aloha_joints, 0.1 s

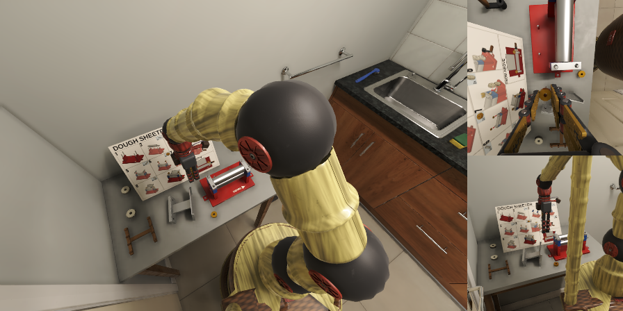R joints -27 -2 36 100 1 45 -75, 461 221 1036, 1 1 -100, -98 -20 -1, 26. Torso joints 252. Base. Camera 44 172 1732, 54 -18 -82, -31 -95 0
[-0.468, -0.041, 0.622, 1.753, 0.010, 0.790, -1.313, 0.20, 0.252, 0.000, 0.000, 0.000]

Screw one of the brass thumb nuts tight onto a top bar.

[-0.404, -0.117, 0.600, 1.806, 0.003, 0.847, -1.372, 0.01, 0.252, 0.000, 0.000, 0.000]
